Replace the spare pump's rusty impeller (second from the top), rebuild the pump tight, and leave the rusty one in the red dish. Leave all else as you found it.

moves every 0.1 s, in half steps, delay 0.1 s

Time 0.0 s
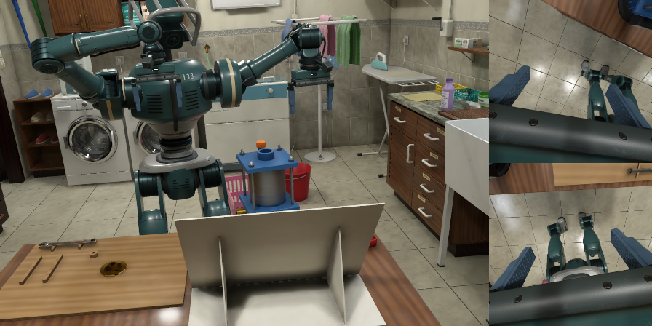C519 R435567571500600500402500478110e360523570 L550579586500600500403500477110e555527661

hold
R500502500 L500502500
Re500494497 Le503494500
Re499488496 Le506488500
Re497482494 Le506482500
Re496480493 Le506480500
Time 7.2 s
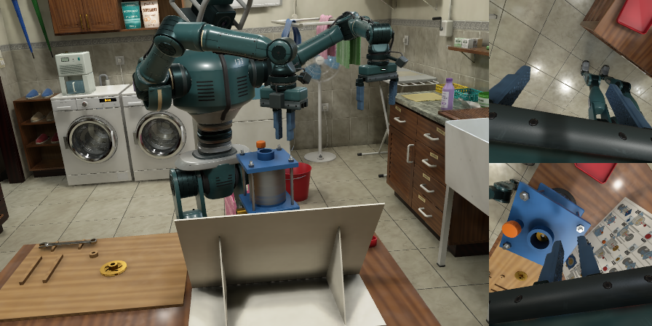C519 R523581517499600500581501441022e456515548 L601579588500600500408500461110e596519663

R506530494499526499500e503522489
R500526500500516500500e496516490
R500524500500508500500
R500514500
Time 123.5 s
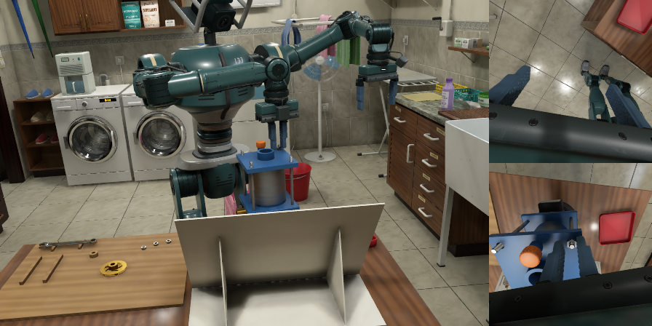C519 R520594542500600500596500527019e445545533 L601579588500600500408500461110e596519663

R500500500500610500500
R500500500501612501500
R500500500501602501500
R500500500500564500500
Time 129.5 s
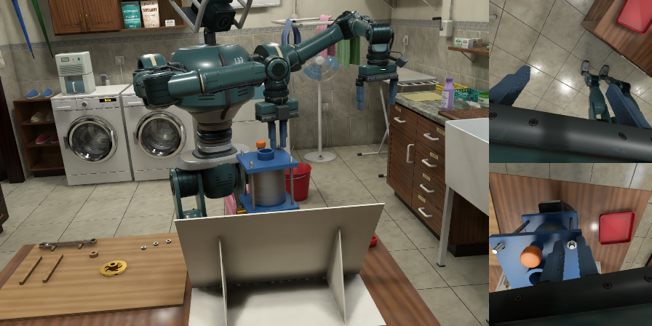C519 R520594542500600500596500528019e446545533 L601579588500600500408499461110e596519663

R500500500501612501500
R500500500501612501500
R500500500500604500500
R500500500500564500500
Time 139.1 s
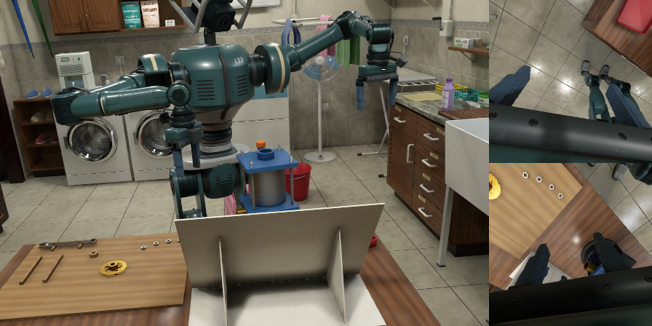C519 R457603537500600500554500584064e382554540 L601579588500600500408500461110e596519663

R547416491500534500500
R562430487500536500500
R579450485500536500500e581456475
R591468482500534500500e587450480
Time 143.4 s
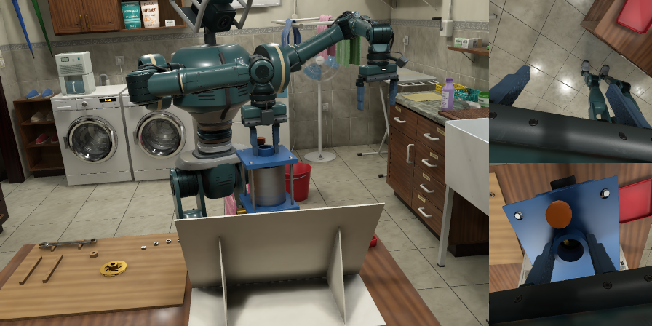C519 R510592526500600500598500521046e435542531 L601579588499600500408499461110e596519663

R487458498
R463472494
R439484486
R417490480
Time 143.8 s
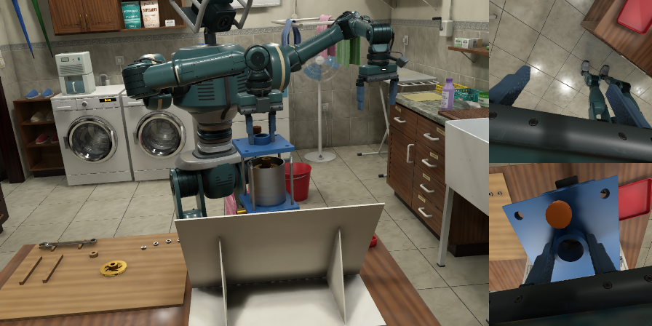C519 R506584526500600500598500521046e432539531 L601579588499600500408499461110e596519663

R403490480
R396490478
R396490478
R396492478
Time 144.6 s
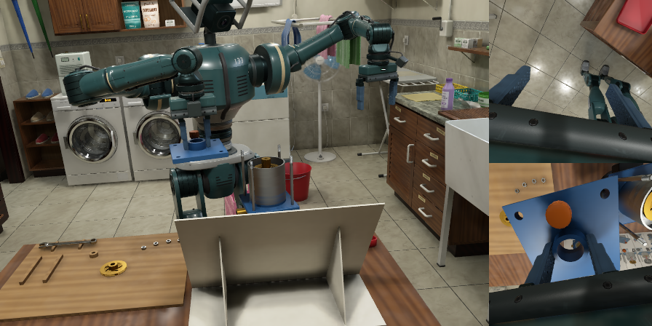C519 R463584516500600500598500521046e392543535 L601579588499600500408499461110e596519663

R446578488
R461592491
R470598492
R475596494
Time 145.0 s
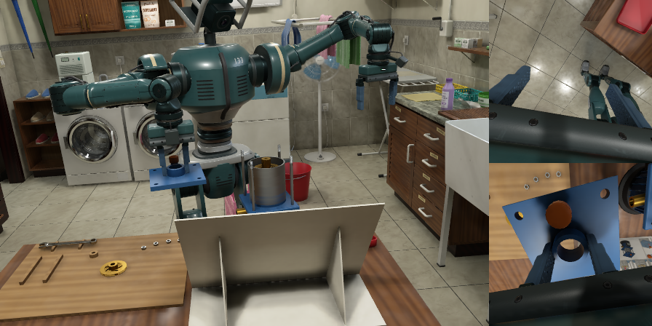C519 R450601513500600501598500521046e381549540 L601579588500600500408499461110e596519663

R475600497
R476598495
R475598494e493526507
R475598494e499524504
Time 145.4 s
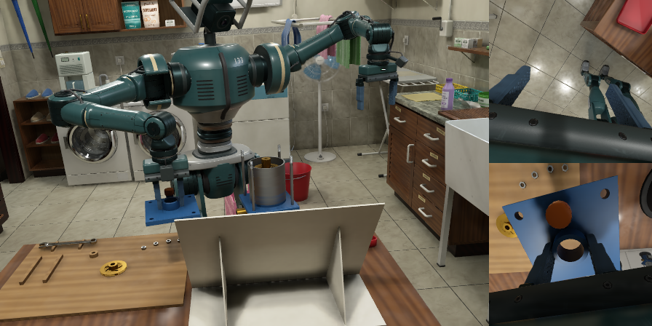C519 R445623512500600501598500521046e377557543 L601579588500600500408499461110e596519663

R476596495
R480592497
R486582497
R493560498
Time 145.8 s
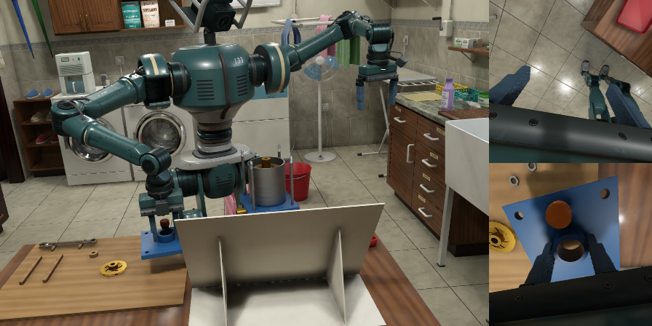C519 R439646511500600501598500521046e378564544 L601579588500600500408500461110e596519663

R500538500
R501522499
R500512500
R500504500
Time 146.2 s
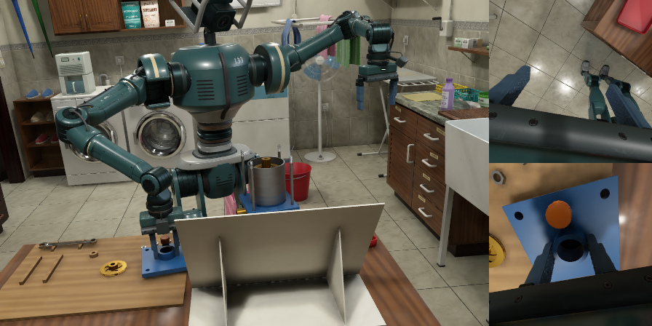C519 R438657511500600500598500521046e380568543 L601579588500600500408500461110e596519663

R501498501
hold
hold
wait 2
R500498500
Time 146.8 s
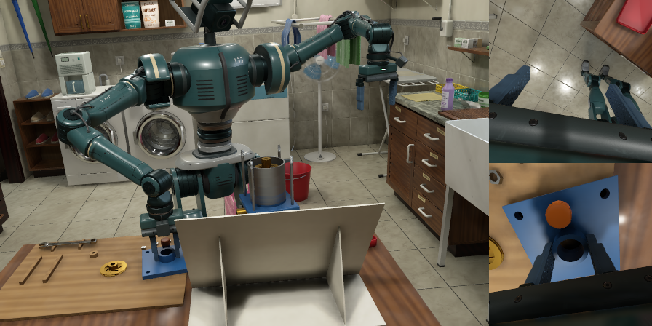C519 R438658511500600500598500521046e380569543 L601579588500600500408500461110e596519663

R500500500
R500504500
R500496500
hold
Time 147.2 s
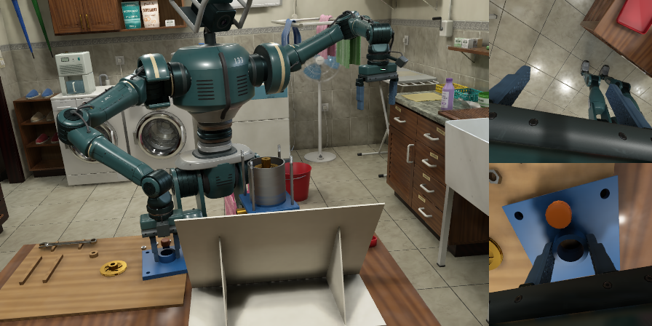C519 R438658511500600500598500521046e380569543 L601579588500600500408500461110e596519663

hold
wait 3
R501500501500500500511
hold
R499500501
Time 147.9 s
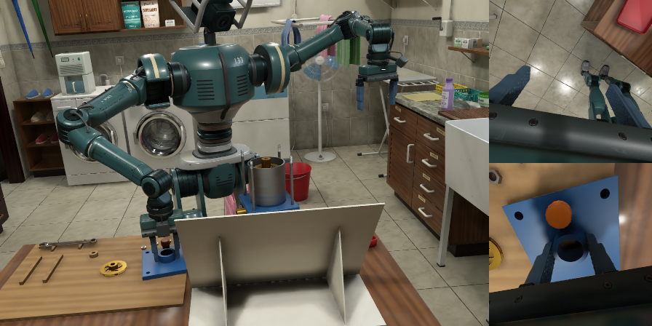C519 R438658511500600500598500521048e380569543 L601579588500600500408500461110e596519663

hold
hold
R499484501500506500500
R501460501500512500500
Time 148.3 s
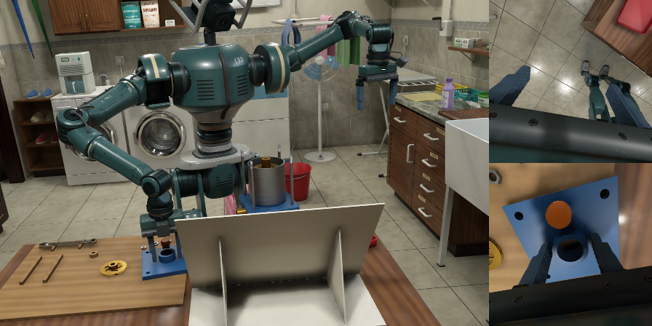C519 R438658511500600500598500521057e380569543 L601579588500600500408500461110e596519663

R508434503499518499500
R515414505500524500500
R525406506501528501500
R535404508500530500500
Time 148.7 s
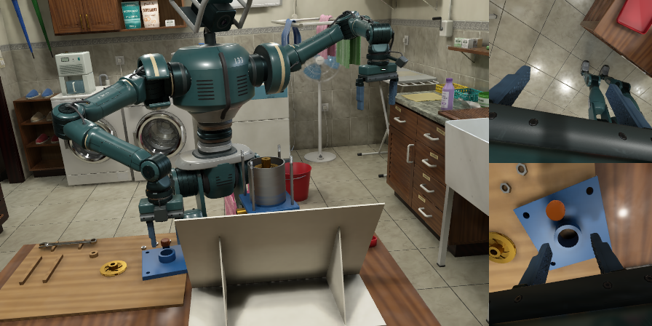C519 R440645511500600500600500508057e377564544 L601579588500600500408499461110e596519663

R539404509500530500500
R537406509501530501500e516466485
R538404508501528501500
R539406509500528500500
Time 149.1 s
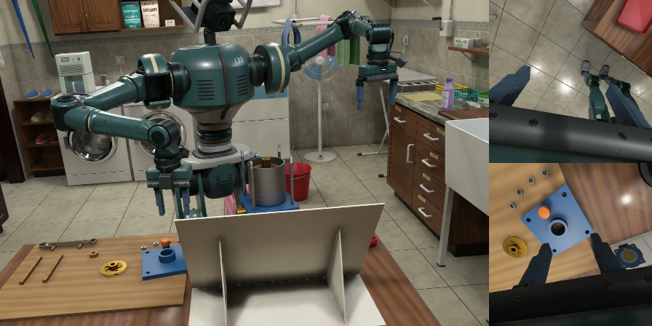C519 R448624513500600500599500485057e379558542 L601579588500600500408500461110e596519663

R539406509501530499500
R538406511503530500500
R545410512501530501500
R554416512500532500500
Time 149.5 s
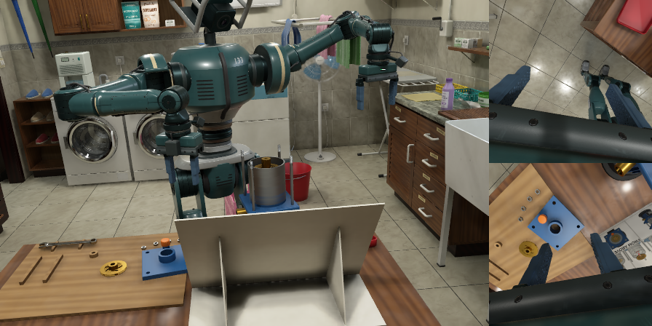C519 R457603515500600500593500463057e385551538 L601579588500600500408500461110e596519663

R568432515500532500500
R585448519500534500500
R593472522500534500500
R599488522501532499500e591480482
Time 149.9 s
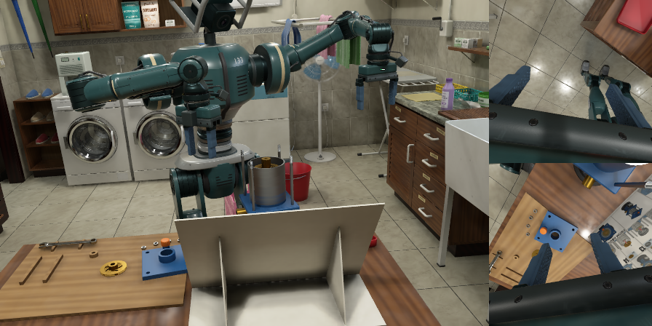C519 R471588518500600500581500442057e399545533 L601579588500600500408500461110e596519663

R599500522501530499500
R603506523500530500500
R599508522500528500500
R594508520500528500500
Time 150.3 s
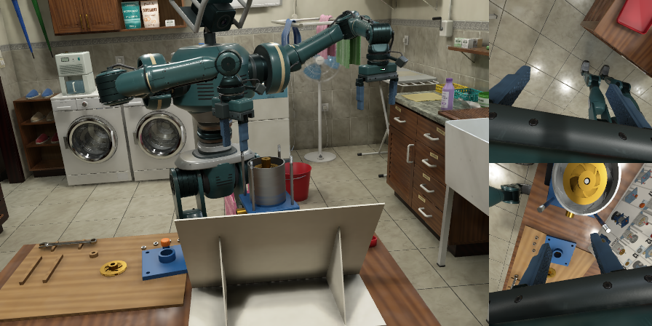C519 R493587523500600500565500424057e419542530 L601579588500600500408500461110e596519663

R570510515501522499500
R545512509500516497500
R521510505499510499500
R507504502
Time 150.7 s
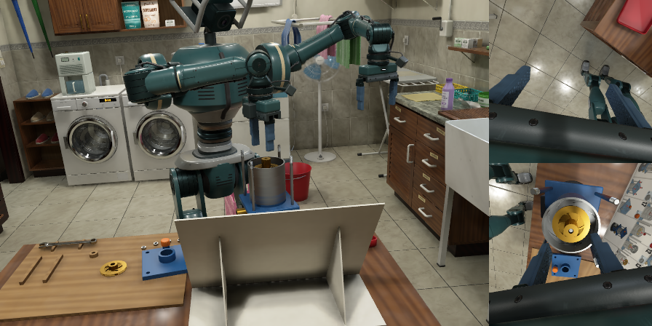C519 R509589526500600500551501414057e435542531 L601579588500600500408500461110e596519663

hold
hold
R500514500500498500475
R500530500
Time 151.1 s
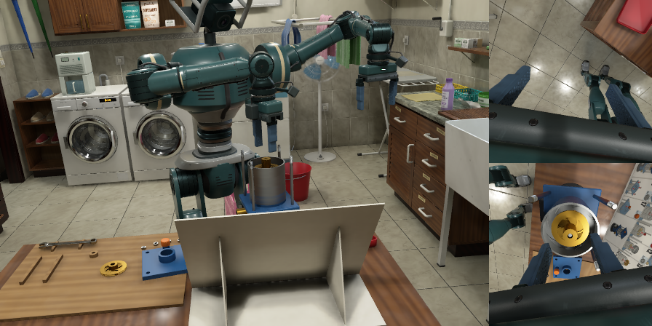C519 R510589526500600500550500413057e436542531 L601579588500600500408500461110e596519663

R500538500501500499500
R499534499
R499526499
R500520500
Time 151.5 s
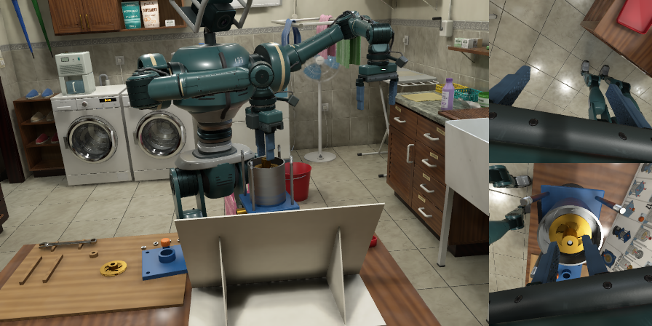C519 R510596526500600500550500413032e435546531 L601579588500600500408499461110e596519663

R501510501
hold
R500500500
hold
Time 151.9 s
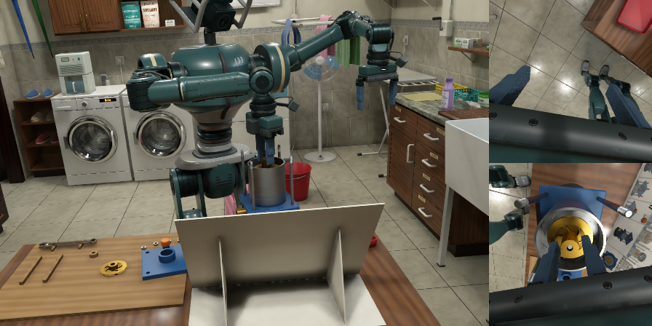C519 R510599526500600501550500413032e435547530 L601579588500600500408499461110e596519663

R500500500500500500468
hold
hold
hold
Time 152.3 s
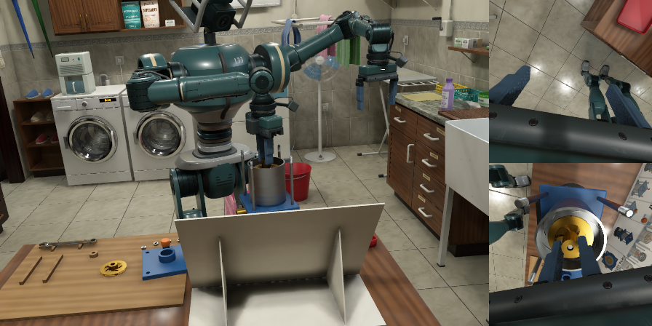C519 R510599526500600501550500414022e435547530 L601579588500600500408499461110e596519663

R501500499499496499500
R501500499499476499500
R501500499500452500500
R501500499499424501500
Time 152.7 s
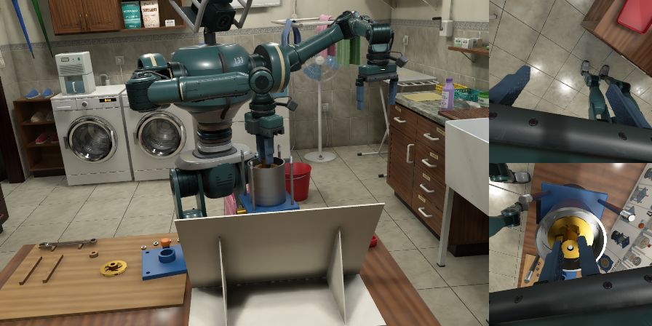C519 R510599526501600500560500420022e435547530 L601579588500600500408499461110e596519663

R500500500499402499500
R500500500499394499500
R499500499499392499500
R499500499499392499500
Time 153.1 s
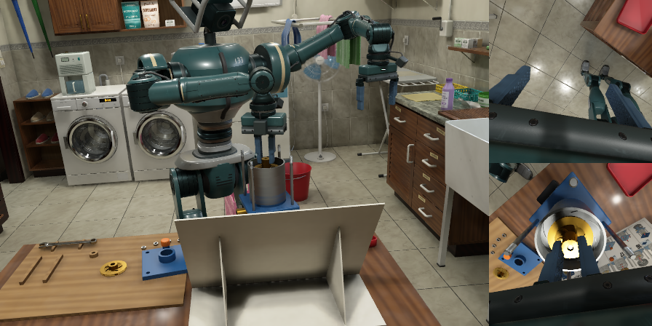C519 R510599526500600501598500480021e435548530 L601579588500600500408499461110e596519663

R499500499499392499500
R499500499499392499500
R499500499499394499500
R499500499499392499500
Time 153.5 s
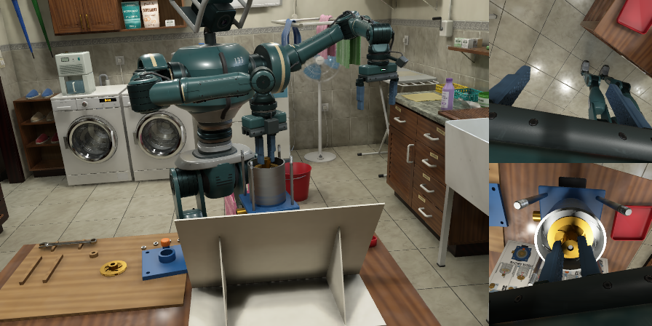C519 R510599526499600501582500557021e435548530 L601579588500600500408499461110e596519663

R499500499500390497500
R499500499500390497500
R499500499500392497500
R499500499500392500500
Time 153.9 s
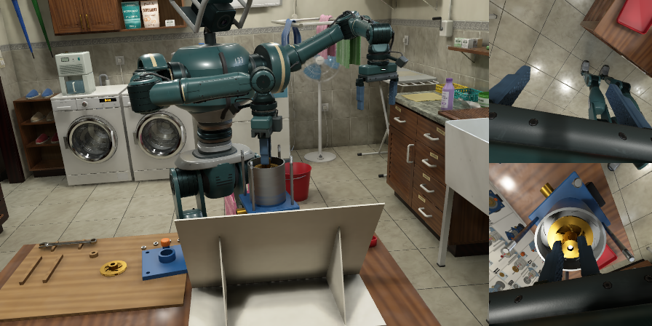C519 R510599527499600500515500599021e436549530 L601579588500600500408499461110e596519663

R499500499500394500500
R499500499500392500500
R499500499500392500500
R499500499500392500500
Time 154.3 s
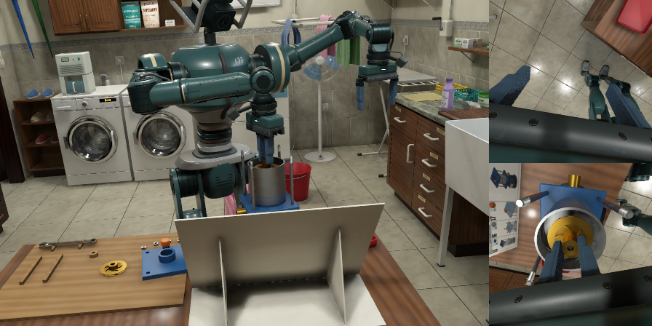C519 R510599527499600500439500579021e436549531 L601579588500600500408499461110e596519663

R499500499500394500500
R500500497500392497500
R500500497500394497500
R500500497499394499500
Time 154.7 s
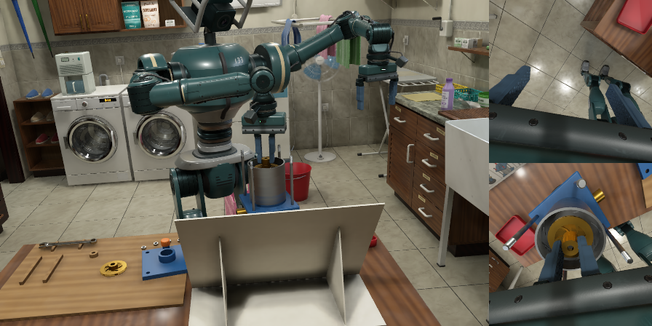C519 R510599527500600500401500510021e435549530 L601579588500600500408499461110e596519663

R500500497499392499500
R500500497499390499500
R500500497499394499500
R500500497499394499500
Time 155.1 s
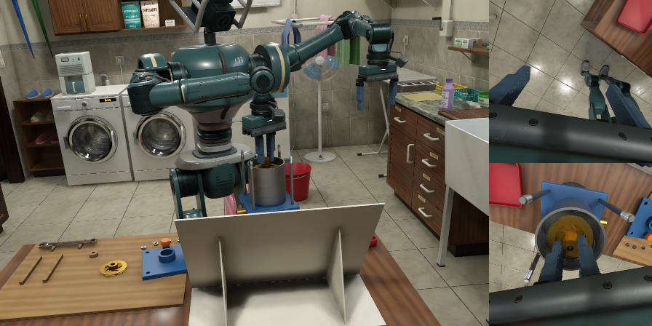C519 R510599527499600500424500435021e435549530 L601579588500600500408499461110e596519663

R500500497500402497500
R500500497500438497500
R500500497499478499500
hold
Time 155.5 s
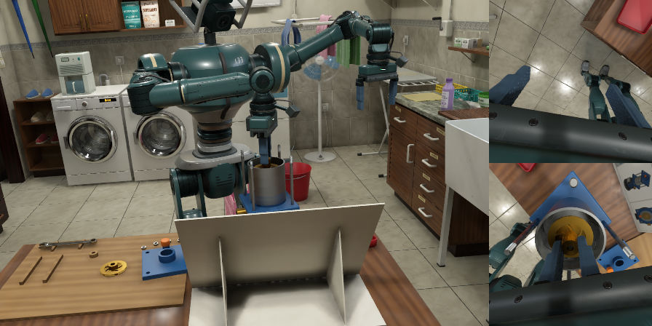C519 R510599527500600500472500404021e435550530 L601579588500600500408499461110e596519663

hold
R500500497499526499510
R500500497500554500500
R500500500500578500500
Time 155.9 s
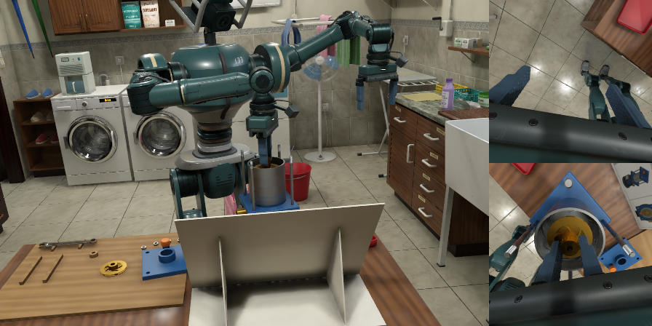C519 R510599526500600500460500408030e435550530 L601579588500600500408499461110e596519663

R501500501500594500500
R500500500500602500500
R500500500500604500500
R500500500500604500500
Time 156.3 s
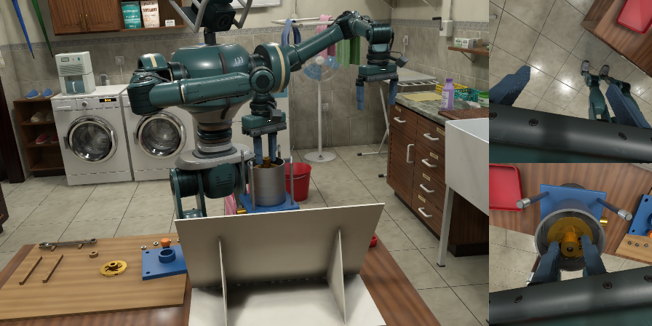C519 R510599526500600500410500456031e435550530 L601579588500600500408499461110e596519663

R500500500500602500500
R500500500500602500500e500494500
R500500500500604500500
R500500500500604500500
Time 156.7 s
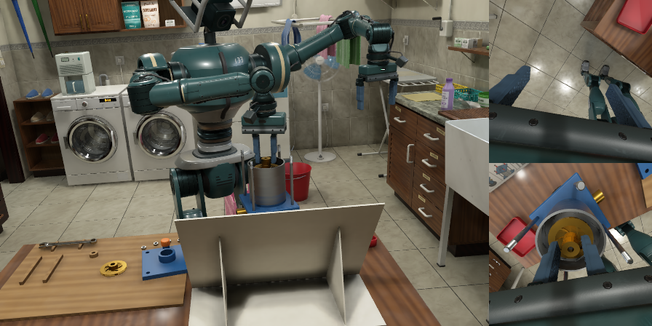C519 R510599526499600499405500531031e435549530 L601579588500600500408500461110e596519663

R500500500501604499500
R500500500501604499500
R500500500500604500500
R501500501501602501500
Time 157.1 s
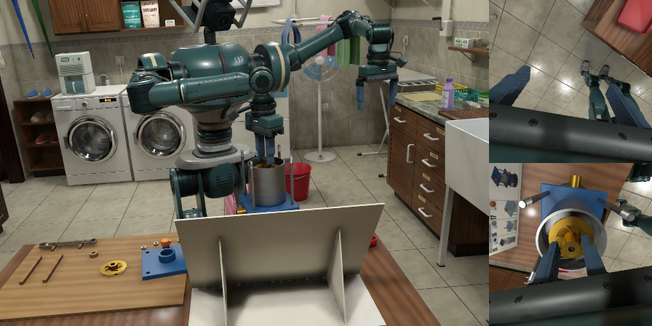C519 R510599526500600500455500589031e435549530 L601579588500600500408500461110e596519663

R501498501501604501500
R500500500500604500500
R500500500500604500500
R500500500500604500500
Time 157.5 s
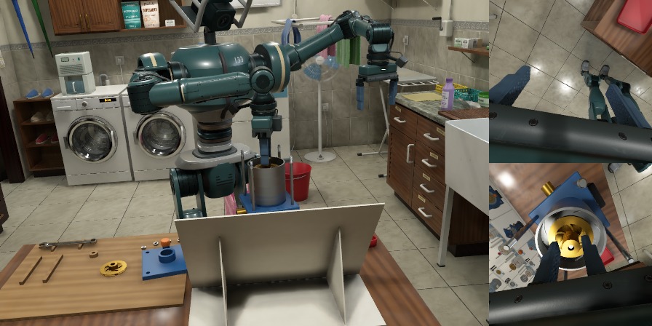C519 R510599526500600500530500595031e435549530 L601579588500600500408499461110e596519663

R500500500500604500500
R500500500501604501500e500492500
R500500500501602501500
R500500500500602500500
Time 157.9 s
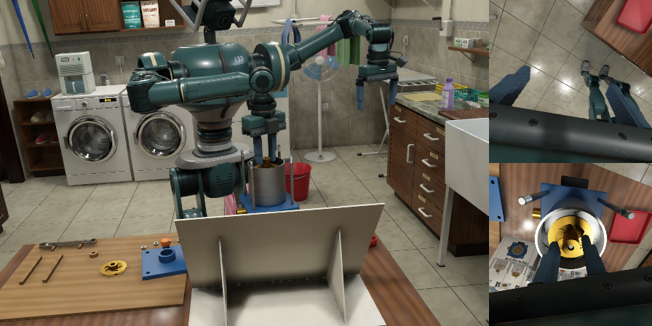C519 R510599526500600501589500546031e435548530 L601579588500600500408500461110e596518663

R500502500500602500500
R500500500501604501500
R500500500501604501500
R500500500500604500500
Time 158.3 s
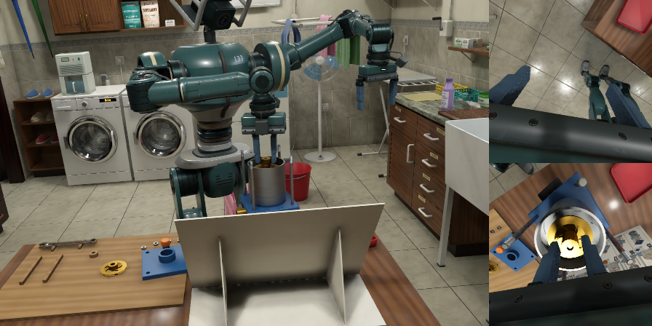C519 R510599526500600501596500471031e435548530 L601579588500600500408500461110e597518663

R500500500500602500500
R500498500501604501500
R500500500501596501500
R500500500500560500500
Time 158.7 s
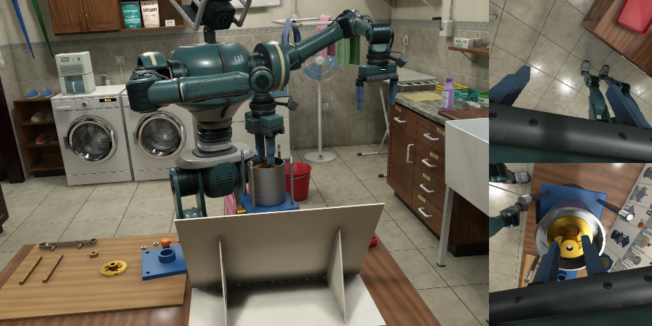C519 R510599526500600500548500412031e435548530 L601579588500600500408499461110e597518663

R500500500500522500500
hold
hold
R500500500500474500469
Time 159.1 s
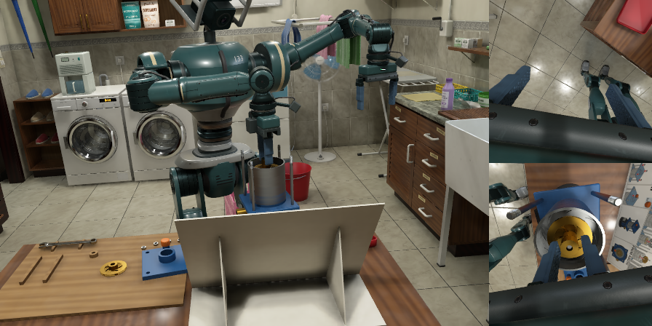C519 R510599526500600500532500405031e435548530 L601579588500600500408499461110e597518663

R499500501500448500500
R499500501500424500500
R500500497499406499500
R500500497499398499500
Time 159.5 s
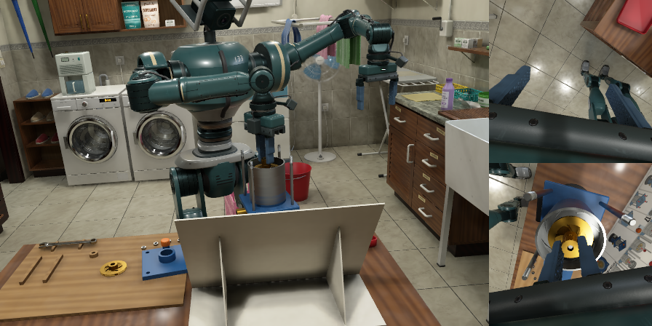C519 R510599527500600500569500428022e435548530 L601579588500600500408499461110e597518663

R499500499499398499500
R499500499499398499500
R499500499499396499500
R500500497499396499500
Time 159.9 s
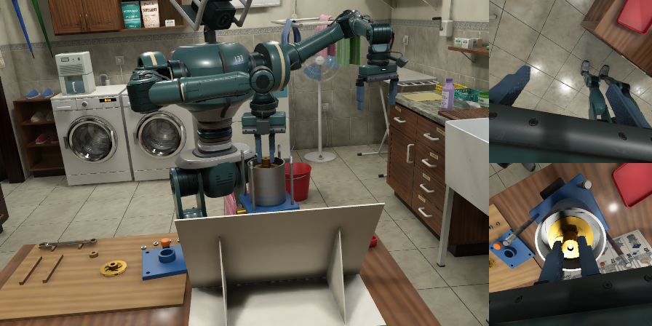C519 R510599527500600501600500497021e435548530 L601579588499600500408499461110e597518663

R500500497499396499500
R499500499499396499500
R499500499500398497500
R499500499500396497500
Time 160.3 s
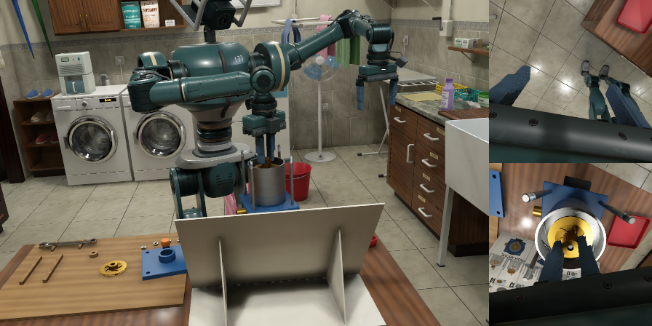C519 R510599527499600500573500568021e436548531 L601579588500600500408499461110e597518663

R499500499500396497500
R499500499500396497500
R499500499500396497500
R499500499500396497500
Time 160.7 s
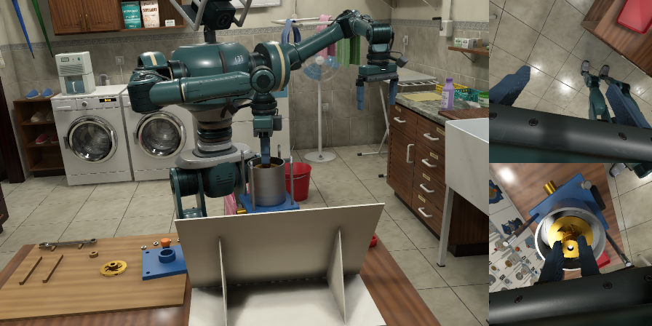C519 R510598527499600500505500600021e436548530 L601579588500600500408499461110e597518663

R499500499500396500500
R499500499500396500500
R499500499500396500500
R499500499500396500500
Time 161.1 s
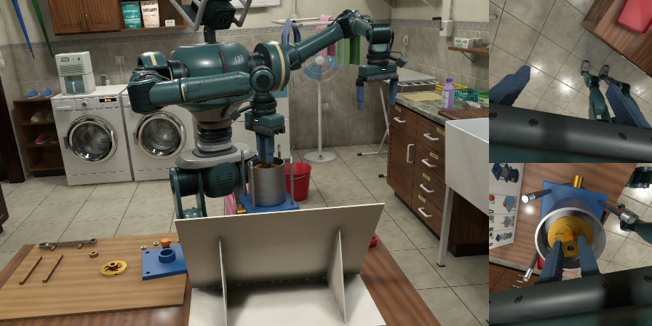C519 R510598527499600500432500574021e435548530 L601579588500600500408499461110e597518663

R499500499499398499500
R499500499499398499500
R500500497500398500500
R500500497500396500500
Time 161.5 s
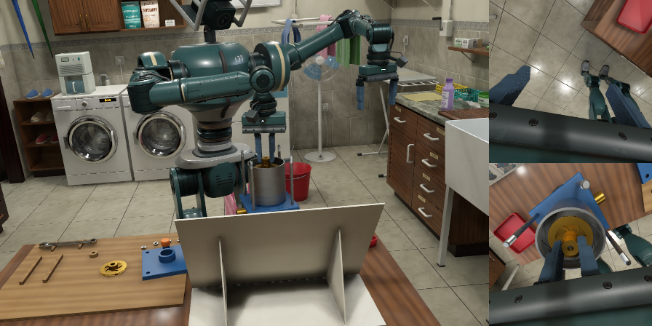C519 R510598527499600500400499506021e435549530 L601579588500600500408499461110e597518663

R500500497500394497500
R499500499500396497500
R499500499499396499500
R500500497499396499500
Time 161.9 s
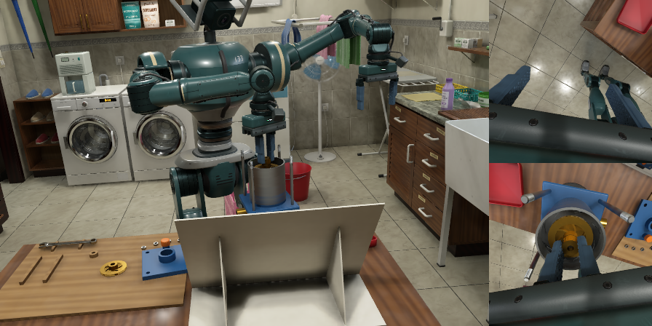C519 R510598527500600500425500434021e435549530 L601579588500600500408499461110e597518663

R500500497499402499500
R500500497500440500500
R500500497500480500500
hold
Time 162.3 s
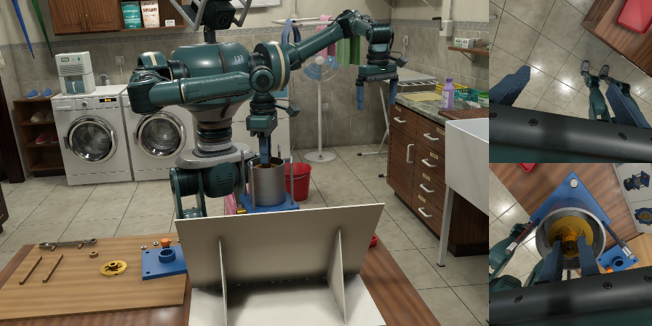C519 R510598527500600500472500404021e435549530 L601579588500600500408499461110e597518663

hold
R500500500500500500500
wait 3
R500500497500526500510
R500500497500552500500
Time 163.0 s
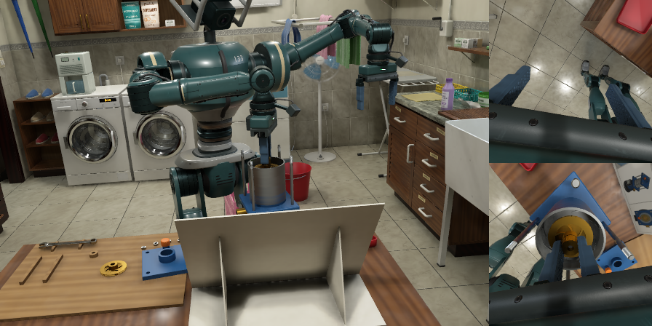C519 R510598527500600500473500404021e435549530 L601579588500600500408499461110e597518663

R500500500500578500500
R499500501500594500500
R500500500500600500500
R500500500500604500500
